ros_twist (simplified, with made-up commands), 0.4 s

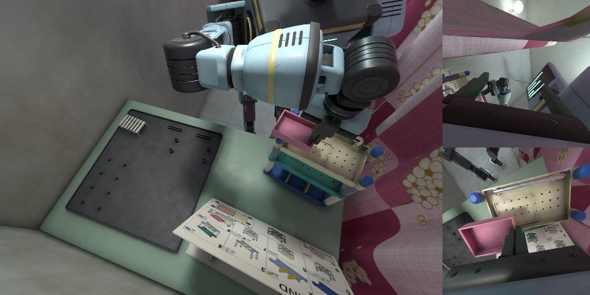R 482 -125 302, -1 0 -100, 70 72 -1, 2. L 253 223 223, 55 -24 80, -81 9 58, 110. Base. Camera 682 -383 741, -45 6 -89, 20 98 -3

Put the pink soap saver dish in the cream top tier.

right_twist: {linear: {x: 0.049, y: 0.108, z: -0.057}, angular: {x: 0.00, y: -0.01, z: -0.02}}
right_gripper: {position: 0.000}
left_twist: {linear: {x: 0.000, y: 0.000, z: 0.000}, angular: {x: 0.00, y: 0.00, z: 0.00}}
left_gripper: {position: 0.110}
cmd_vel: {linear: {x: 0.000, y: 0.000}, angular: {z: 0.000}}
